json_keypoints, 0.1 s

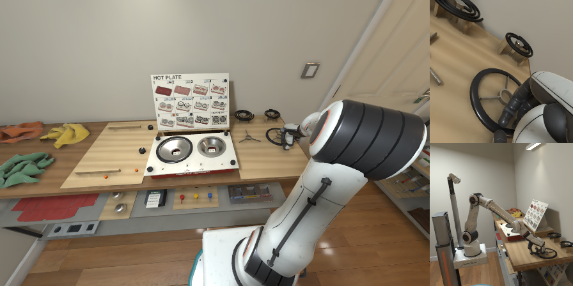R 577 -310 7, 0 0 -100, 97 -24 0, 0, tips 24 51 155, 26 80 157, 9 62 105, -14 57 94, -30 55 85. Base. Head -5 45. Camera 22 148 622, 70 -6 -71, -9 -100 0
{"arm": {"points": [576.8, -309.4, 126.8, 566.9, -307.5, 6.8, 586.4, -312.3, 6.8], "thumb": [24.3, 51.2, 155.3], "index": [25.8, 80.2, 157.1], "middle": [9.2, 62.0, 105.4], "ring": [-13.9, 57.1, 94.1], "little": [-30.4, 55.4, 84.7]}, "base": [0.0, 0.0, 0.000], "head": [-0.087, 0.787]}

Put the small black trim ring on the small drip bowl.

{"arm": {"points": [576.7, -308.9, 125.1, 566.6, -307.1, 5.1, 586.0, -311.8, 5.1], "thumb": [24.8, 54.6, 152.7], "index": [26.3, 76.7, 154.5], "middle": [9.2, 61.5, 102.4], "ring": [-13.9, 57.1, 91.1], "little": [-29.9, 55.4, 82.2]}, "base": [0.1, -0.1, 0.000], "head": [-0.087, 0.784]}
